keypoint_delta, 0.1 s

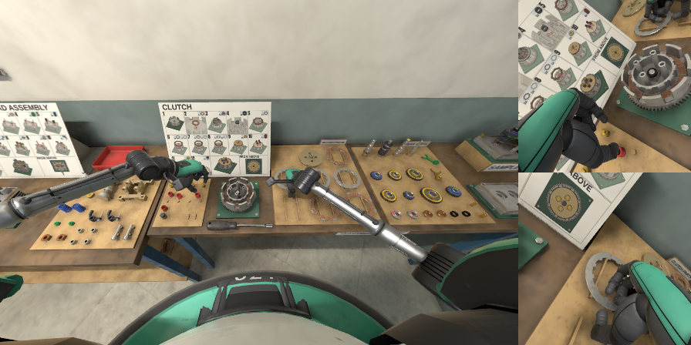R 122 594 390, 1 100 -1, -1 1 100, 14, tips 17 26 106, 17 67 108, 6 44 74, -10 40 66, -21 39 60. L -214 516 356, 0 100 -1, -56 -1 -83, 20, tips 15 -22 125, 15 -71 126, 6 -43 74, -10 -40 66, -22 -39 60. Base. Head -3 51. Camera 595, 0 78 62, 100 0 0

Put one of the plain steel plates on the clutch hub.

R500500500500500505500500495t500504500i501495500m500500500l500500500 L500500500t500500500i500500500m500500500r500500499l500500500 B500500500 E500499
